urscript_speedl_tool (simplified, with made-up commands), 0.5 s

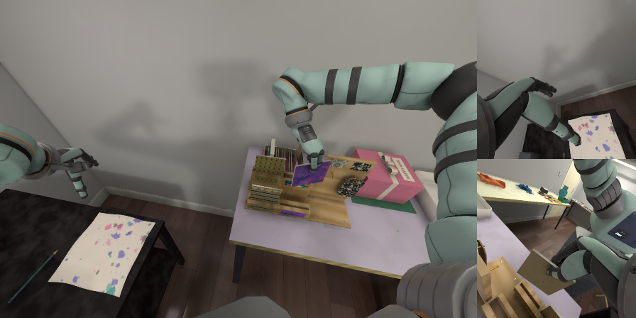R 211 342 317, 32 95 -3, 10 -7 -99, 0, tips 13 32 104, 17 45 106, 3 45 105. L -352 364 272, 0 100 0, 31 0 -95, 81, tips 13 10 103, 18 -89 104, 3 -89 105. Base. Camera 577, 3 72 69, 100 -4 0

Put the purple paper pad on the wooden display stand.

right: speedl(in_tool([-0.065, 0.002, 0.151, -0.18, 0.01, 0.52]), a=5)
right: rq_move(255)
right: set_thumb([0.000, 0.000, 0.000])
right: set_index([0.000, 0.000, 0.000])
right: set_middle([0.001, -0.002, -0.001])
left: speedl(in_tool([0.001, 0.000, 0.000, 0.00, 0.00, 0.00]), a=5)
left: rq_move(0)
left: set_thumb([0.000, 0.000, 0.000])
left: set_index([0.000, 0.000, 0.000])
left: set_middle([0.000, 0.000, 0.000])
set_base([0.000, 0.000, 0.000])
